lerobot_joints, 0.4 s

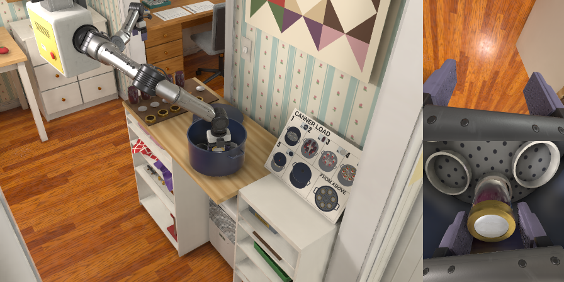R joints 51 91 -93 67 -70 53 90, 269 -773 951, 0 0 -100, 85 -52 0, 62. L joints 46 -10 33 79 -33 -114 -33, 595 338 1024, 0 0 -100, 0 -100 0, 94. Torso joints 550. Base. Camera -654 -1792 2083, 52 60 -62, 76 -66 0
{"right_j1.pos": 51.3, "right_j2.pos": 91.2, "right_j3.pos": -92.8, "right_j4.pos": 66.6, "right_j5.pos": -69.9, "right_j6.pos": 52.9, "right_j7.pos": 89.9, "right_grip.pos": 66, "left_j1.pos": 46.3, "left_j2.pos": -10.1, "left_j3.pos": 33.1, "left_j4.pos": 79.2, "left_j5.pos": -32.8, "left_j6.pos": -113.7, "left_j7.pos": -32.7, "left_grip.pos": 100, "t1.pos": 550.2, "forward.pos": 0.0, "left.pos": 0.0, "turn_left.pos": 0.0}

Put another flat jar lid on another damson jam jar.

{"right_j1.pos": 54.6, "right_j2.pos": 96.4, "right_j3.pos": -85.0, "right_j4.pos": 78.9, "right_j5.pos": -79.5, "right_j6.pos": 61.3, "right_j7.pos": 91.5, "right_grip.pos": 66, "left_j1.pos": 46.3, "left_j2.pos": -10.0, "left_j3.pos": 33.1, "left_j4.pos": 79.1, "left_j5.pos": -32.8, "left_j6.pos": -113.7, "left_j7.pos": -32.8, "left_grip.pos": 100, "t1.pos": 550.1, "forward.pos": 0.0, "left.pos": 0.1, "turn_left.pos": 0.0}
